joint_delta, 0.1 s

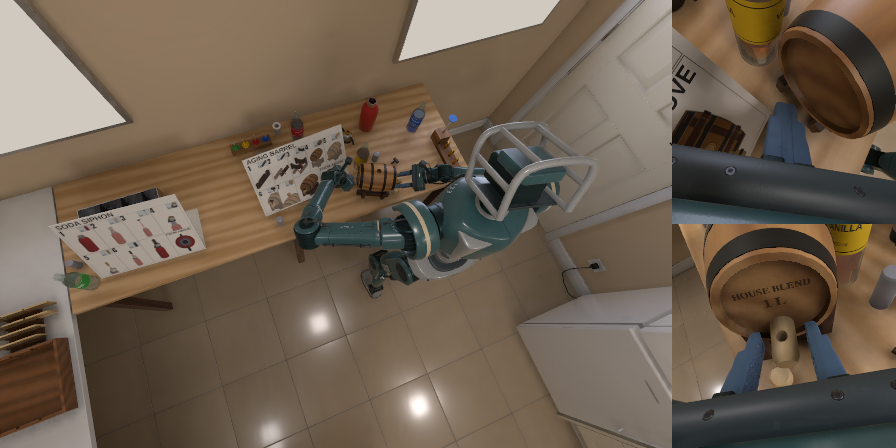R joints 21 39 -68 115 -149 27 2, 343 28 86, 35 79 -51, 92 -39 1, 42. L joints 60 67 -92 104 -77 34 -52, 423 221 92, 20 -59 -78, -95 -32 -1, 0. Torso joints 487. Base. Camera -90 590 1380, 25 -17 -95, -36 -93 7

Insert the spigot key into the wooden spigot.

R499514506521503508504500 L512512506516498514513500 B500500500
